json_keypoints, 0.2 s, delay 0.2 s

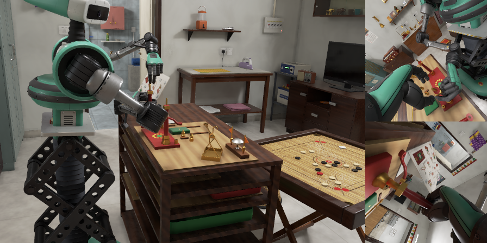R 396 219 169, 100 2 -1, -2 100 0, 0, tips 15 44 123, 23 53 125, 6 50 124, -10 43 56, -22 42 51. L 381 226 279, -1 -4 -100, 11 99 -4, 42, tips 15 -18 124, 23 -75 125, 7 -75 126, -10 -40 66, -21 -39 60. Base. Camera -61 -1365 563, 35 89 -29, 94 -35 3
{"right": {"points": [276.3, 217.5, 169.4, 396.5, 209.5, 168.8, 396.2, 229.5, 168.7], "thumb": [15.1, 44.0, 123.3], "index": [23.1, 53.1, 124.9], "middle": [6.5, 50.1, 124.0], "ring": [-9.7, 43.4, 55.7], "little": [-21.9, 41.8, 51.1]}, "left": {"points": [382.4, 230.6, 398.6, 384.3, 256.7, 277.4, 377.2, 194.8, 280.0], "thumb": [15.2, -18.0, 124.5], "index": [23.4, -75.3, 125.2], "middle": [6.6, -75.4, 125.5], "ring": [-10.0, -40.0, 65.9], "little": [-21.0, -38.8, 59.6]}, "base": [0.0, 0.0, 0.000]}

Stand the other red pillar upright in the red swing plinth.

{"right": {"points": [276.3, 217.5, 169.2, 396.5, 209.5, 168.6, 396.2, 229.5, 168.6], "thumb": [14.3, 56.9, 118.3], "index": [21.5, 46.3, 122.1], "middle": [6.0, 44.5, 120.5], "ring": [-9.8, 43.7, 55.5], "little": [-21.2, 41.0, 51.8]}, "left": {"points": [379.6, 232.3, 384.4, 382.2, 255.7, 262.9, 375.3, 195.6, 266.3], "thumb": [15.4, -18.2, 123.7], "index": [23.4, -74.3, 125.2], "middle": [6.6, -74.4, 125.5], "ring": [-10.1, -39.9, 65.9], "little": [-20.6, -38.9, 59.6]}, "base": [0.1, -0.2, 0.000]}
